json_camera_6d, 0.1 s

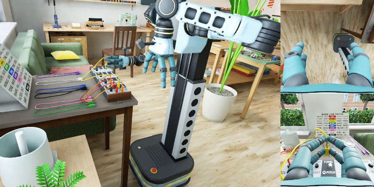R -201 -191 1129, -90 14 -41, -43 -45 79, 0, tips 19 -7 131, 19 8 131, -19 10 130, -19 -12 130. L 62 -61 642, -8 89 46, -43 -44 79, 112, tips 19 66 131, 19 -66 131, -19 -66 131, -19 66 131. Base. Camera 525, 8 -89 -46
{"right": {"position": [-0.201, -0.191, 1.129], "rotation": [0.077, -0.885, -0.459, -0.426, -0.445, 0.787], "gripper": 0.000, "thumb": [0.019, -0.007, 0.131], "index": [0.019, 0.008, 0.131], "middle": [-0.019, 0.010, 0.130], "ring": [-0.019, -0.012, 0.130]}, "left": {"position": [0.062, -0.061, 0.642], "rotation": [-0.898, 0.136, -0.418, -0.432, -0.444, 0.785], "gripper": 0.112, "thumb": [0.019, 0.066, 0.131], "index": [0.019, -0.066, 0.131], "middle": [-0.019, -0.066, 0.131], "ring": [-0.019, 0.066, 0.131]}, "base": [0.000, 0.000, 0.000]}

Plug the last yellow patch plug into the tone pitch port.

{"right": {"position": [-0.193, -0.143, 1.144], "rotation": [0.079, -0.885, -0.458, -0.435, -0.444, 0.783], "gripper": 0.000, "thumb": [0.019, 0.015, 0.119], "index": [0.019, -0.024, 0.111], "middle": [-0.019, -0.019, 0.113], "ring": [-0.019, 0.016, 0.113]}, "left": {"position": [0.062, -0.061, 0.641], "rotation": [-0.898, 0.135, -0.418, -0.432, -0.444, 0.785], "gripper": 0.112, "thumb": [0.019, 0.066, 0.131], "index": [0.019, -0.066, 0.131], "middle": [-0.019, -0.066, 0.131], "ring": [-0.019, 0.066, 0.131]}, "base": [0.000, 0.000, 0.000]}
